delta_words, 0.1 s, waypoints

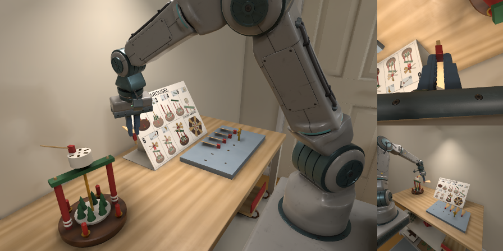R -174 308 670, -9 97 20, -88 2 -47, 9. Base. Camera 544, 0 40 92, 100 1 0

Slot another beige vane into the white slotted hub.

R left 115 up 55 near 95 tipnear 1 cw 10 close 9 B500500500
